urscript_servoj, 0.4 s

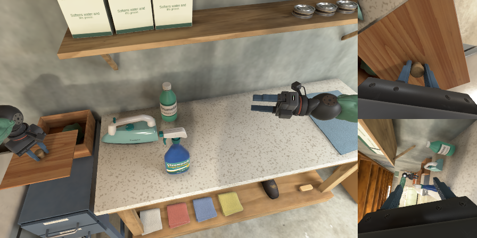R joints 90 68 -101 135 153 -1 173, 614 -90 315, 36 92 -14, 35 -28 -89, 80. L joints 93 88 -101 98 89 -82 65, 622 736 135, -1 -1 -100, -82 57 0, 31. Torso joints 756. Base. Camera 124 222 804, 68 -6 -73, -11 -99 -2
servoj([1.5764, 1.1793, -1.7642, 2.3554, 2.6724, -0.0127, 3.0256]) # right
rq_move(71) # right
servoj([1.6205, 1.5446, -1.7655, 1.7118, 1.5593, -1.4243, 1.1349]) # left
rq_move(183) # left
set_torso([0.756])
set_base([0.000, 0.000, 0.0000])

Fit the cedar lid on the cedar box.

servoj([1.5699, 1.1810, -1.7606, 2.3575, 2.6702, -0.0119, 3.0232]) # right
servoj([1.6197, 1.3623, -1.7829, 1.4989, 1.5953, -1.3990, 1.0916]) # left
rq_move(255) # left
set_torso([0.758])
